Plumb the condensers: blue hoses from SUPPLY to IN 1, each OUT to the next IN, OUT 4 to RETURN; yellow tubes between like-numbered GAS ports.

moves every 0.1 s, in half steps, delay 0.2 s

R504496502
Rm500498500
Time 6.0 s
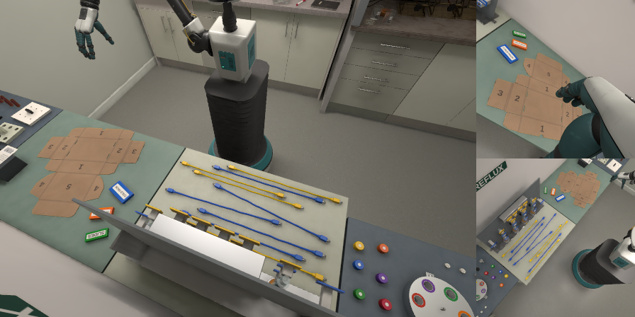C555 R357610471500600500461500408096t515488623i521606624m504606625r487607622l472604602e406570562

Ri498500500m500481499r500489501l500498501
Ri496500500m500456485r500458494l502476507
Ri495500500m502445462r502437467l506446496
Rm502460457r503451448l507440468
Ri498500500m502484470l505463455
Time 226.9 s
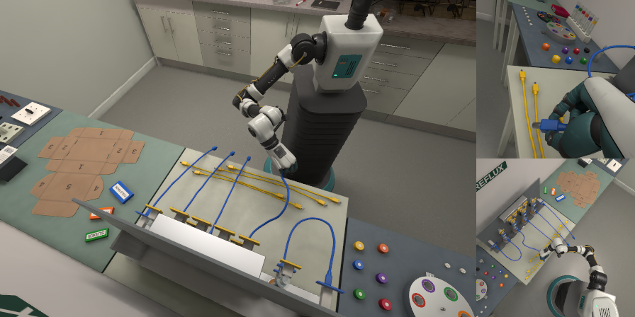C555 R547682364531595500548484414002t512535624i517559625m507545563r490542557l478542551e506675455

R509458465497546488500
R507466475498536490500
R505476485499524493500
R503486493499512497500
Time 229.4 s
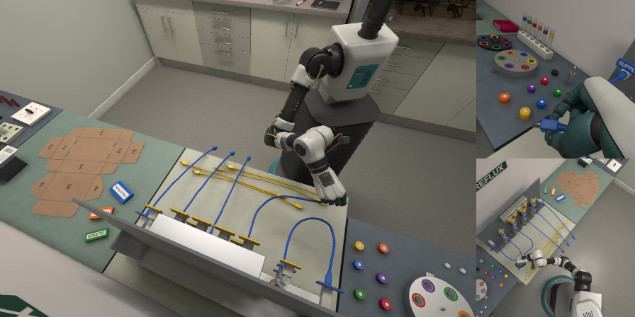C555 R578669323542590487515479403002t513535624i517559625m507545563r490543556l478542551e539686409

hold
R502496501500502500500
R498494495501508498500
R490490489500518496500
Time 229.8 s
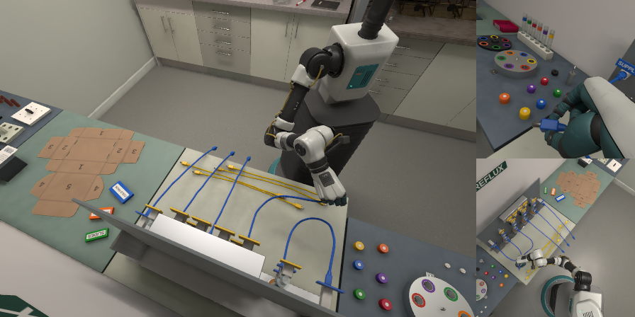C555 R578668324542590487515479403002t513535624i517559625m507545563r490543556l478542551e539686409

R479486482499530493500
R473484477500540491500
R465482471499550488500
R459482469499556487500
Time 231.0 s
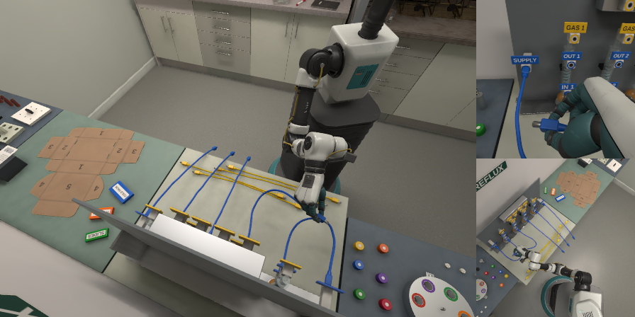C555 R556662307531579448426485434002t513535624i517559625m507545563r490543556l478542551e560689402

R464498478500558491500
R467498477500560491500
R469498476499560493500
R472500474498558495500
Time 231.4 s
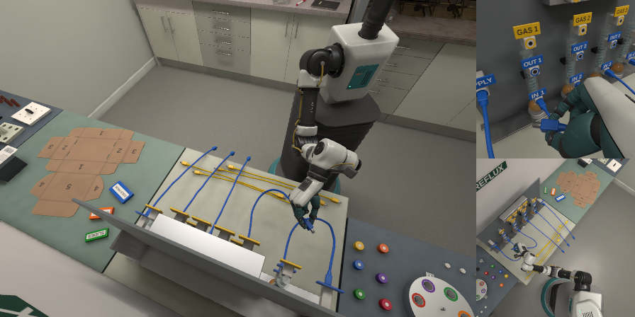C555 R546662302513577438405493471002t512535624i517559625m507545563r490543556l478542551e568685395

R475498473495558496500
R476496474495556496500
R477496468497546497500
R477496464498534499500
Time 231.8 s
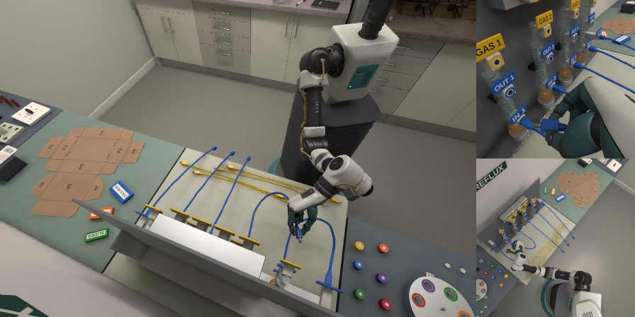C555 R538663296488576436401498515002t512535624i517559625m507545563r490543556l478542551e574677385

R479496462500518500500
R484496467
R489496475498500499500
R493496482
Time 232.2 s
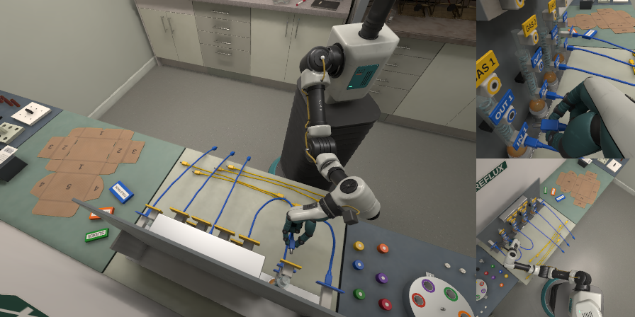C555 R533663288473576441408499540002t512535623i517559625m507545563r490543556l478542551e575666376

hold
hold
hold
hold
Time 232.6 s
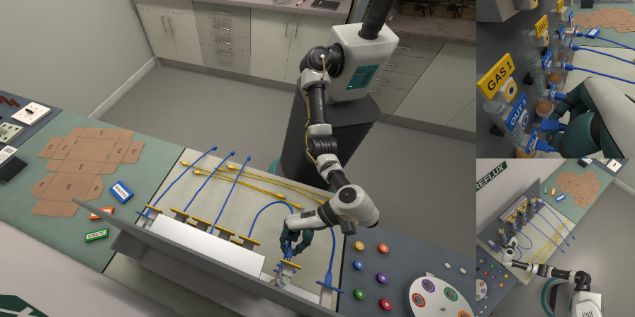C555 R531663283474576440408500540002t512535623i517559625m507545563r490543556l478542551e574662373

hold
hold
R503494503
hold
Rt507529488
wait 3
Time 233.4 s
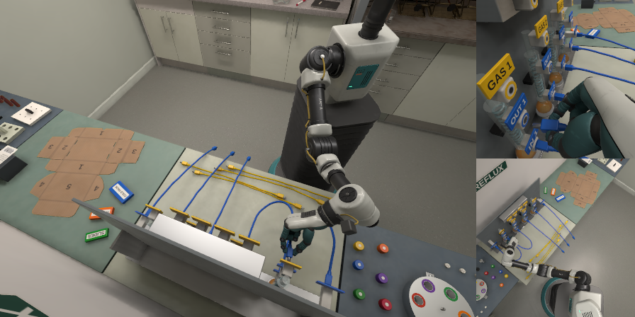C555 R531663284474576440408500540002t512535624i517559625m507545563r490543556l478542551e574663374

hold
R497496497502504501500
R492496492504506502500
R491496490502506501500
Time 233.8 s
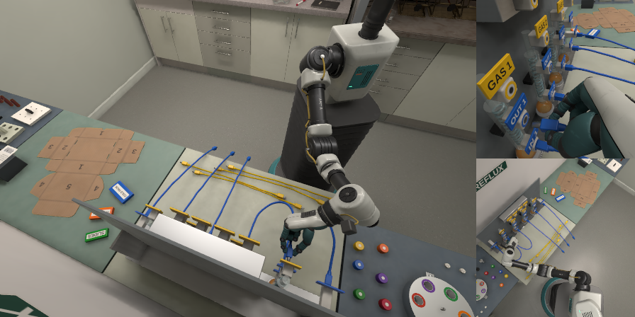C555 R531663283474576440408500540002t513535624i517559625m507545563r490543556l478542551e574663374

R494496489502506501500
R496496489
R497494492
hold
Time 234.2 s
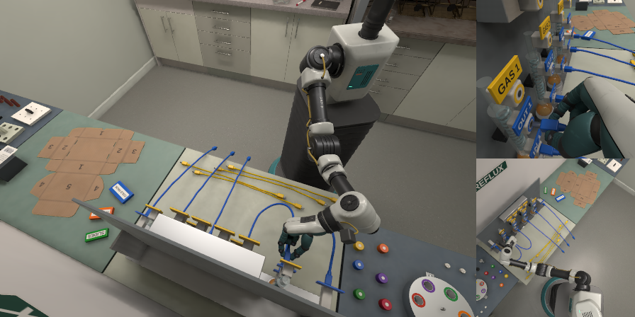C555 R529663281470577443410498545002t513535624i517559625m507545563r490543556l478542551e574658371

hold
R500498500
hold
hold
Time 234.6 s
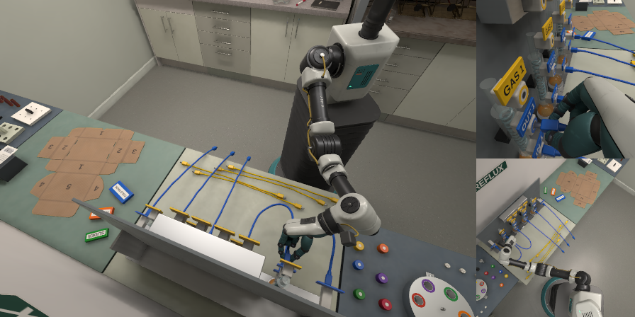C555 R528662280470577443410498544002t512535624i517559625m507545563r490543556l478542551e573656370

hold
R503496499500506500500
R504498495500512500500
R505498493500514500500
R503498493500512500500
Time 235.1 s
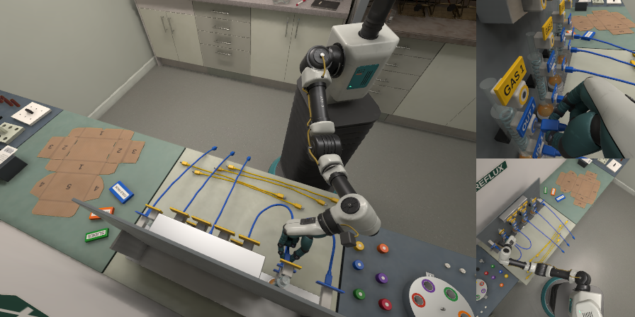C555 R528663280469577444411498546002t512535624i517559625m507545563r490543556l478542551e574655369

R502498490500508500500
R501500487
R501498487
R500498485
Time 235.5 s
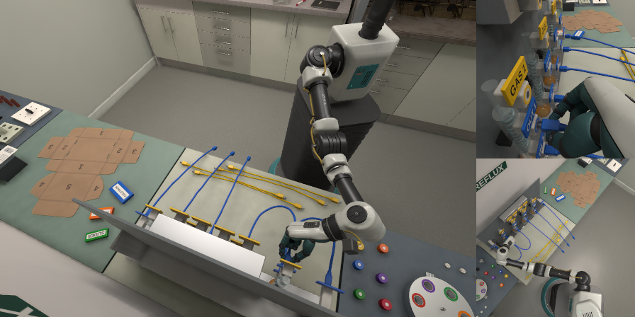C555 R529663278465577447416498553001t512535624i517559625m507545563r490543556l478542551e575649367

hold
hold
hold
R500498496t509530486i506467484
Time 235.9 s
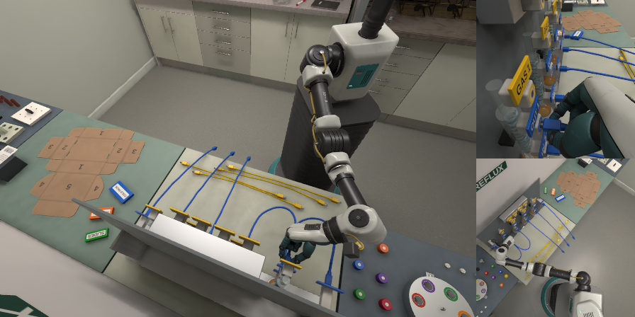C555 R529663277464577447416498554001t510537623i516560625m507545563r490543556l478542551e575645365

R500498500t507523490i504474489
R501498503t502508497i501491497
R501496503t500499500i500501500
R502496505498490499500t499497500i499503500
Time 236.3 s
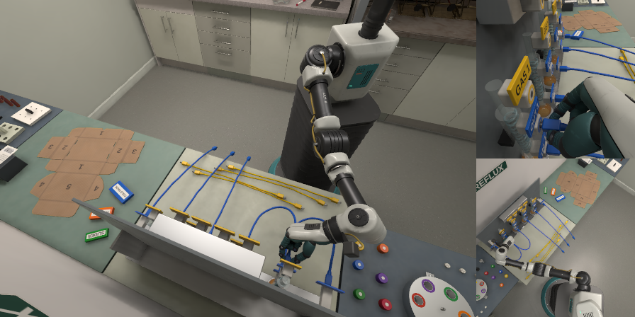C555 R529663278464577447416498554001t511537623i516560625m507545563r490543556l478542551e575647366

R503498512498482499500t500496500i500505500
R505498519497476501500
R505494519496474500500t501495500i500502500m500500502r500499501l500499501
R505496519496474500500t502496501i499499500m500499506r500500503l500500503
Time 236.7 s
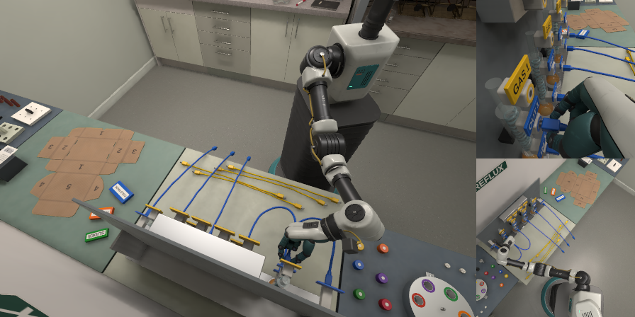C555 R529663278468577444412499548006t510533623i516564625m507545563r490543556l478542551e574653368

R505496519497474501500t503497501i499499500m500498507r500499504l500499504
R505498519497474501500t503499501m500499507r500499503l501497504
R503498517497476501500t503505500i500495500m499500506r500498507l501498506
R503498512498484499500t502506500r500498506
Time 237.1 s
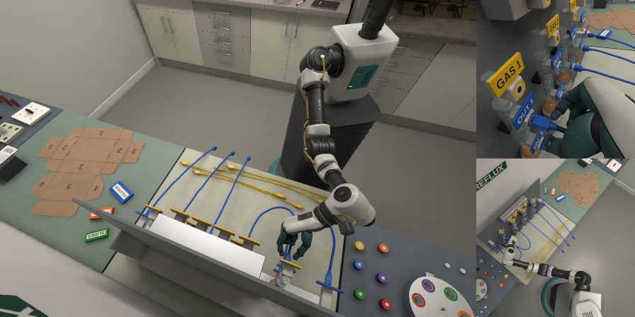C555 R530663282480575437405500530011t512528624i515565625m507543568r490543559l478541554e572665375

R503496508500492500500t501505500i500495500
R502496505500496500500t501504500i501495500
R501496503t500502500i500497500
Rt501508497i502491497m500500499r500500499l500500499
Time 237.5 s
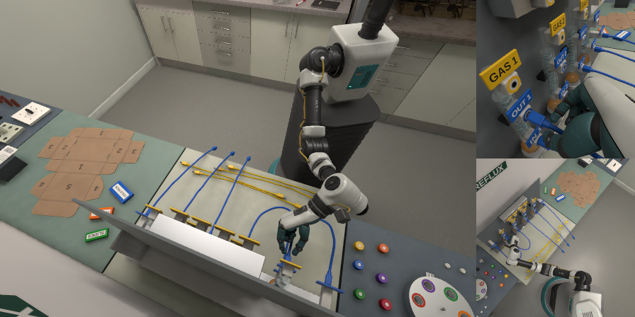C555 R531663284488574434402500518004t515533624i515561625m506543574r490540566l479539560e569670379

Rt500502500i500498500m500501500r500501500l501500500
R501494498t501509497i502490497m500500499r500500499l500500499
R501490494t502519493i503481492m500500497r500500497l500500497
R500492489t503526489i505474487l501500497
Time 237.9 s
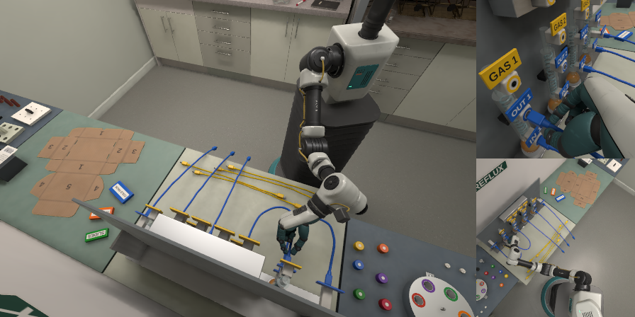C555 R530663284488574434402500517000t515536624i516557625m506543574r490540565l479539559e569670379

R500494485t503523490i505477489m500500497r500500497
R500498480t503521492i504479491m500500497r500500497l501501498
R499498478t503519493i504480492m500500497l500500498
R499500478t502518493i503481492m500500497r500500497l500500498
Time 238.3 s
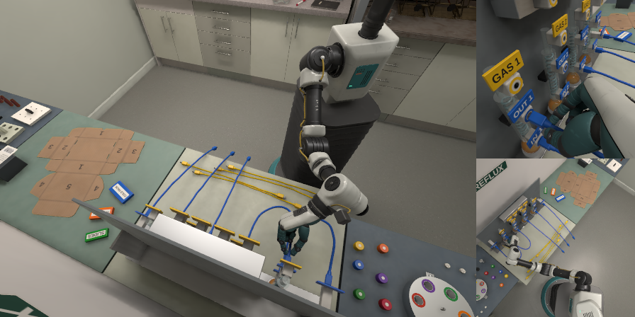C555 R530663283488575435402500518000t515537624i516556625m506544571r490540562l479539557e569669378

R500500476t502517494i503482493m500500497r500500497l500500498
Rt502515495i503484494m500500497l500501498
Rt502514495i503485494m500500497r500501498l500501498
Rm500500497
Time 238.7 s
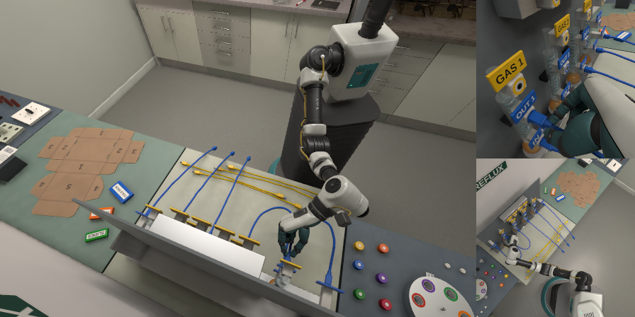C555 R530662282488575435402500519000t515537624i516556625m506544567r490540559l479540554e569667377

Rt502513496i503486495l500501499
R501500478r499501499
R501498492497498501500t501508498i501492497m500500501r499500501l500500501
R504496506500500500500t501497500i500503499m500500504r500499504l500499503
R505492513t500490501i499510500m500499509r500499508l501498507
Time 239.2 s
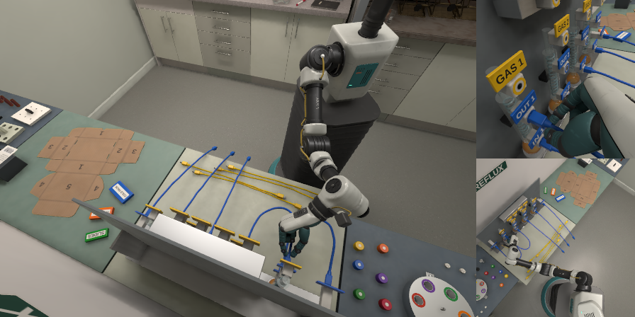C555 R530662282488575435402500519000t515537624i516557625m506544564r490541557l478541552e569667377

R508484517t500488501i499511500
R510462522499498502500m500501504r500500504
R510444526501494503500t500496500m500500502r500500502l500500502
R509456528504478502500t500499500m500500502
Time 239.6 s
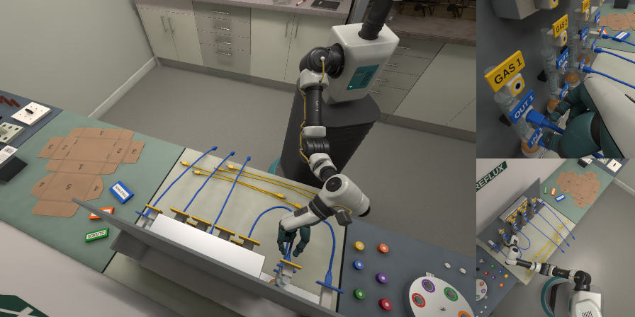C555 R531662283488576436402500519010t515529624i515565625m506543572r490540564l479539558e570669378

R508484527507460503500i500499500
R508500527510448507500i500499500
R511500525511444509500
R515500524510444511500
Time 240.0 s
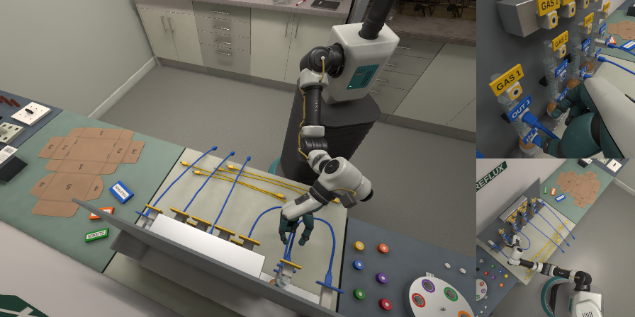C555 R533654289496577436400498503015t515525625i515568625m506543574r490540566l479539560e567671380

R516500522510444513500
R519500521509444515500
R519500521509444515500
R521502522511444516500
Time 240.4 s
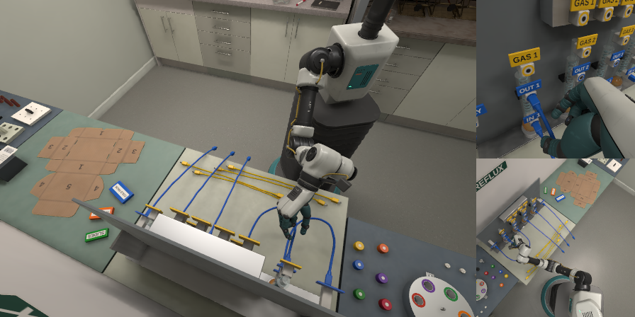C555 R536656294515582445408491462015t515525625i515568625m506543574r490540566l479539560e557676386

R520504524511444516500
R520506524511446516500
R519506526511444514500
R520508529513446515500
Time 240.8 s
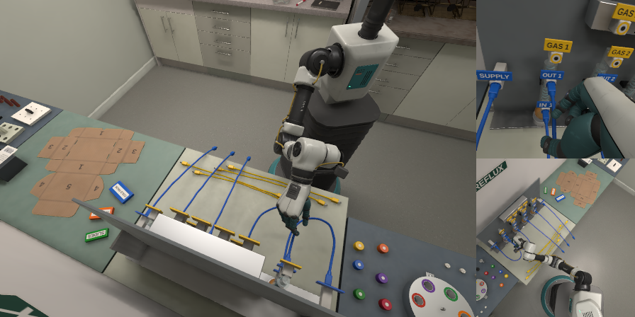C555 R540657299524588460433486427015t515525625i515568625m506543574r490540566l479539560e545677392

R517510531513448515500
R514510528510456511500
R511506525510464507500
R508502517507476505500
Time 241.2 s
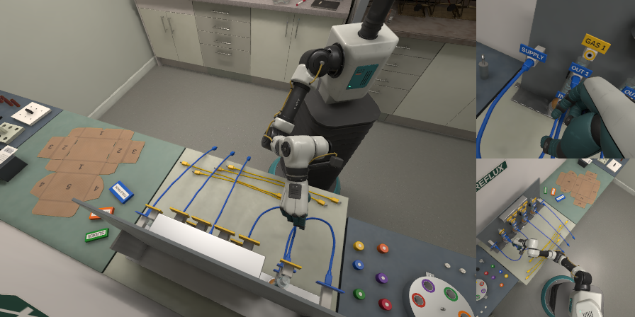C555 R544660305526594479468488406015t515525625i515568625m506543574r490540566l479539560e533674396

R505498509503486503500
R505498504
R503496503
hold
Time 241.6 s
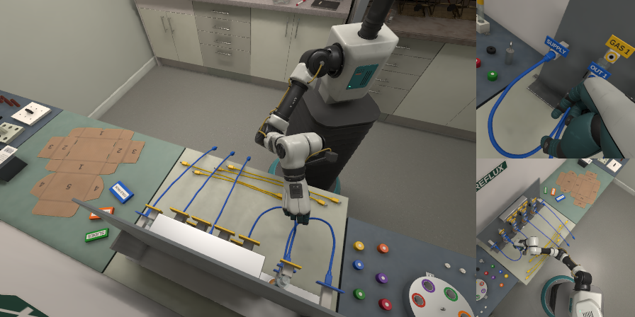C555 R545662309525596489488492401015t515525625i515568625m506543574r490540566l479539560e528672398

hold
B500500499
B498495491
B495488475
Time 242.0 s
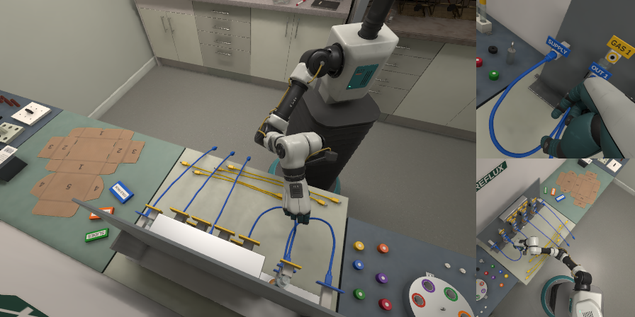C555 R546662309525596489488492401015t515525625i515568625m506543574r490540566l479539560e528671398

B492480458
B489473444
B487469437
B486468433
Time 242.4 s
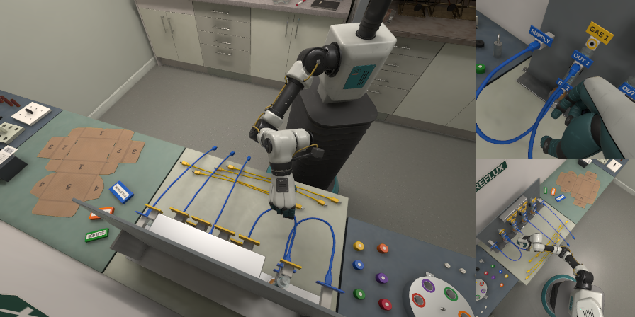C555 R532662315524596488481492402015t515525625i515568625m506543574r490540566l479539560e518671406

B487471437
B489475446
B492481460
B495489476
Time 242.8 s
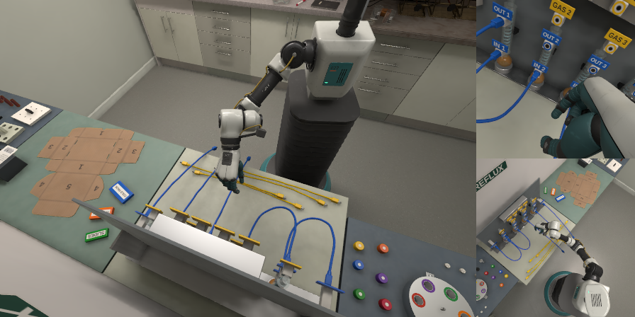C555 R491662339521596483463492408015t515525625i515568625m506543574r490540566l479539560e497671430

hold
R506498496502500501500
hold
hold
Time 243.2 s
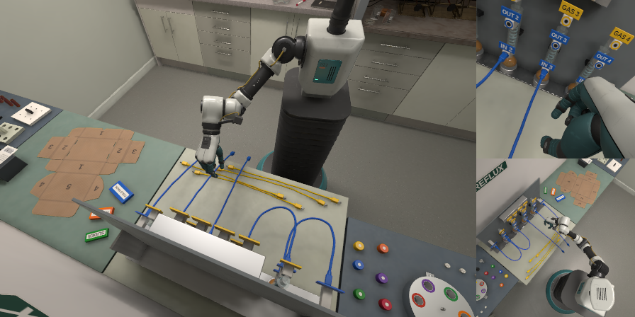C555 R477662352520596481456492411015t515525625i515568625m506543574r490540566l479539560e491672440

hold
R498496505
hold
hold
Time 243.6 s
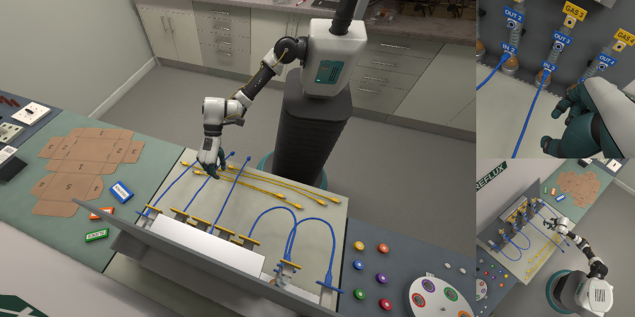C555 R478662351520596482456492411015t515525625i515568625m506543574r490540566l479539560e491671440

hold
R506504507502492501500
R509512515503480503500
R513524525505466504500
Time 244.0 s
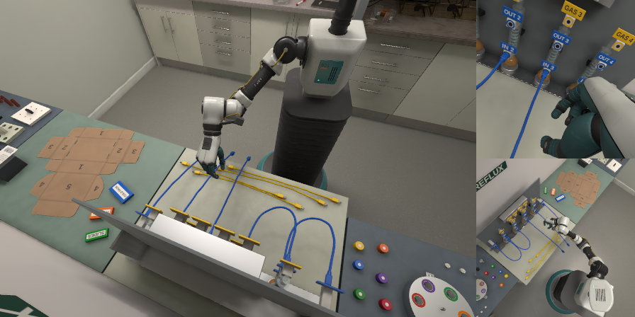C555 R478662351520596482456492411015t515525625i515568625m506543574r490540566l479539560e491671440

R518534534508456506500
R525540542508446506500
R532542547509442504500
R534544552507440503500
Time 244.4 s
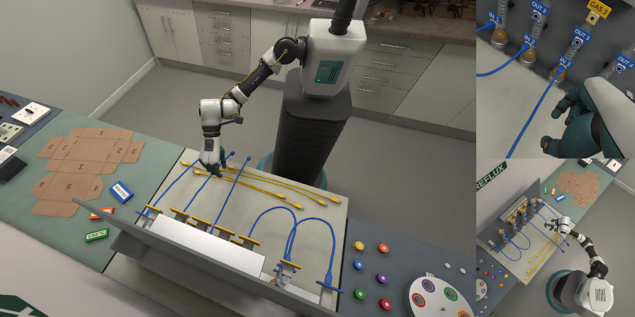C555 R480668356520598491477495403015t515525625i515568625m506543574r490540566l479539560e485669449

R535544555505440502500
R535546559506438501500
R537546564507438499500
R536546566505440498500
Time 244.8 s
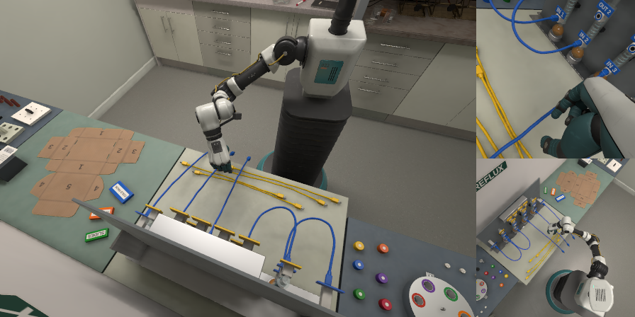C555 R486678367518598505521501402015t515525625i515568625m506543574r490540566l479539560e478663461

R536546566503440499500
R537548569501438498500
R537548569499438497500
R534548567497440497500
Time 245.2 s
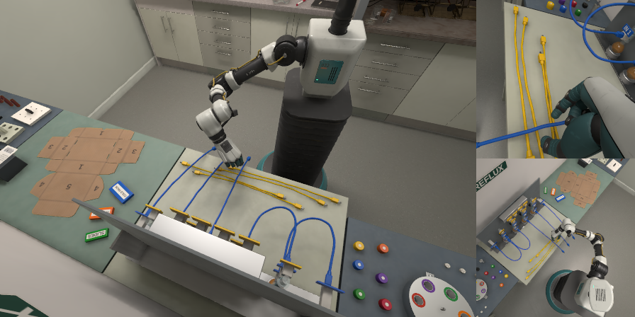C555 R494689381513598515562504422015t515525625i515568625m506543574r490540566l479539560e476660468

R534548565497440497500
R530540555497448497500
R524532544498460499500
R518522530498474499500
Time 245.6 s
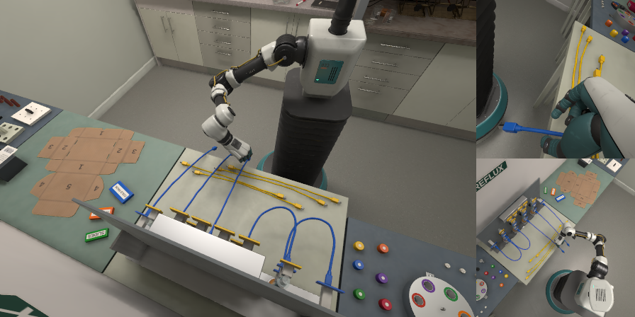C555 R501700396507598518590501457015t515525625i515568625m506543574r490540566l479539560e477661473

R510510517498484499500
R505502509
hold
hold
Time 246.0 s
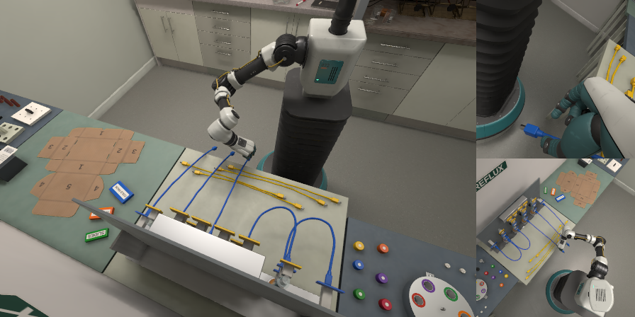C555 R504705403504598518597500477015t515525625i515568625m506543574r490540566l479539560e479665475

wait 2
R503498499
R501498498
R501498498
hold
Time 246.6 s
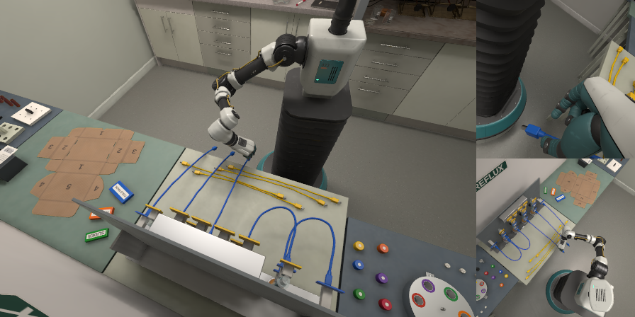C555 R504705403504598518598500478015t515525625i515568625m506543574r490540566l479539560e479665475

hold
R506512507498500499500
R511528516496500498500
R511544520494500499500
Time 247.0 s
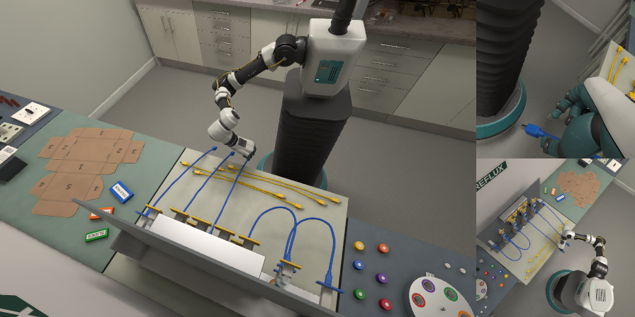C555 R504706403504598518598500478015t515525625i515568625m506543574r490540566l479539560e479665475

R509550519494502499500
R507542510
R503528497
R500518489
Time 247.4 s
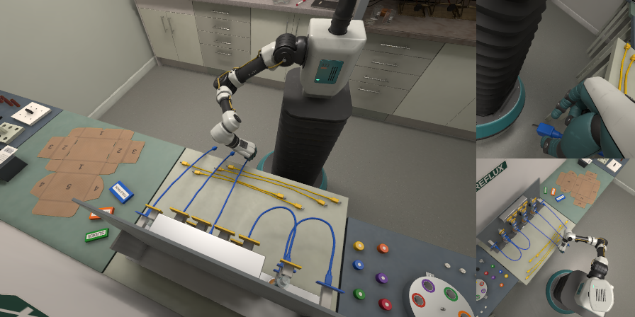C555 R506716407506599514597498477015t515525625i515568625m506543574r490540566l479539560e481666481

R500512489t500501500i500501500
R501506494t501507498i501495499m500500499l500500499
R502504496t500506500i500496500m499500500l501500500
Rm500500501
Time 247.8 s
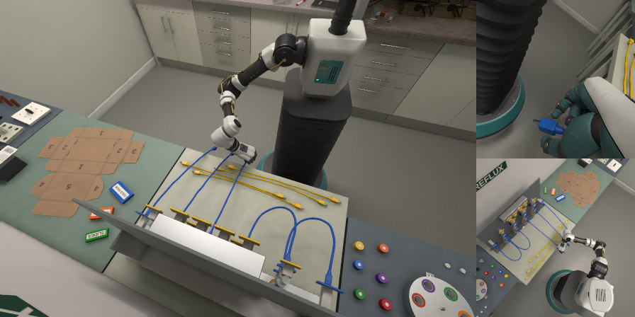C555 R506720405506599514597498477015t515526625i515568625m506543574r490540566l479539560e485672479

R504500502i499498501m500500501
Rt500504500i500496500
Rt500505500i500495500
R502498501t500505500i501494500
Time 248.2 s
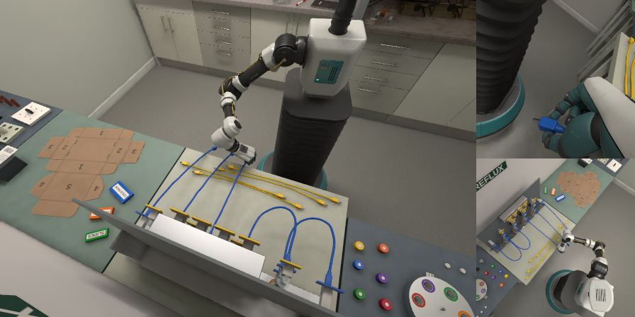C555 R506721405506599514597498477007t515531625i515564626m506543575r490540566l479539560e486673479

Rt500506498i501493498m500500499
Rt502518493i503482493m500500497r500500498l500500498
Rt503528487i505473487r500500497
Rt504530486i506473486m500500497r500500497l500500497
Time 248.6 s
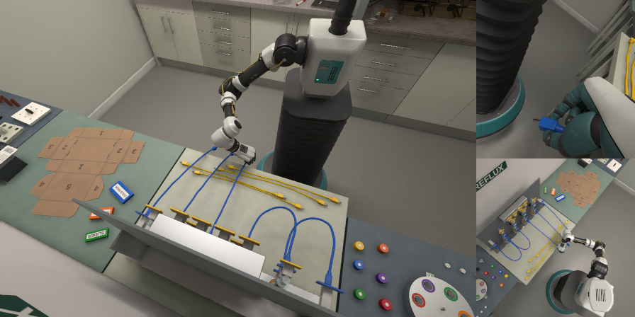C555 R506721405506599514597498477003t515534625i516560626m506543574r490540566l479539560e486673479

R502490501t504530486i506472486m500500497r500500497
R502474501t504530487m500500497r500500497l501500497
R503454497m500500497r500500497
R505434493500504500500m500500497r500500497l500501498
